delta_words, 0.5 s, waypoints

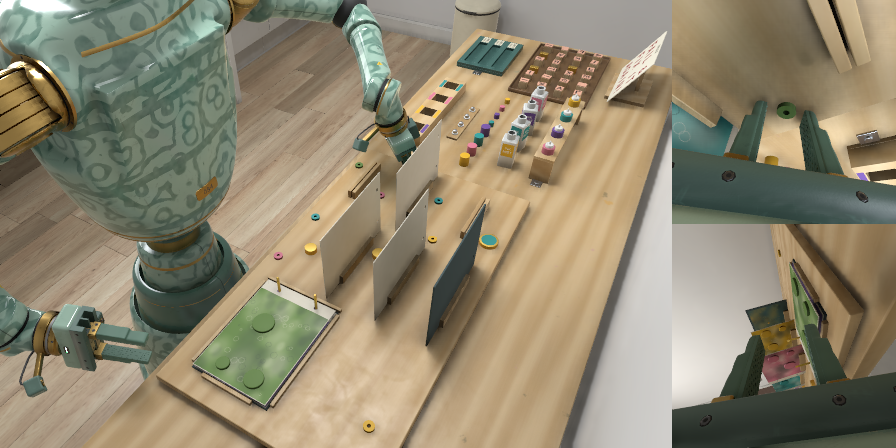R -330 730 498, 98 17 -10, -17 99 1, 40. L 142 781 1012, 33 94 9, -25 -1 97, 34. Base. Camera 813, -2 69 73, 100 3 0

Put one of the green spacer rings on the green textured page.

R right 1 L down 2 tipaway 0 close 14 B500500500
